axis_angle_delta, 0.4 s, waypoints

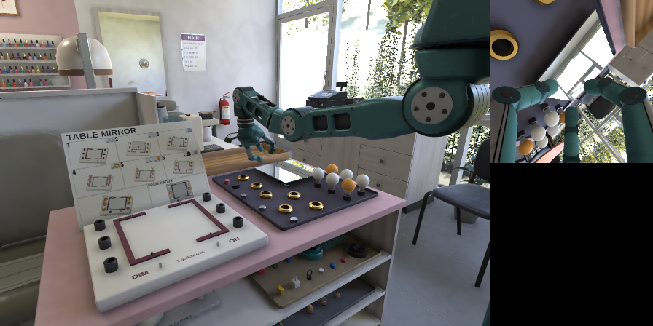R 694 -68 135, 15 -65 -74, 17 -73 67, 38, tips 0 -27 152, 23 13 152, -23 13 152. Base. Camera -143 560 427, 80 -52 -30, -55 -84 -2

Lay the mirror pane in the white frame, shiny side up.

position: 0.0 -0.4 -6.5; rotation: 0.03 0.05 -1.00 0.3; gripper: 3.8; thumb: 0.0 0.1 0.0; index: 0.0 0.0 0.0; middle: 0.0 0.0 0.0
base: 0.0 0.0 0.0
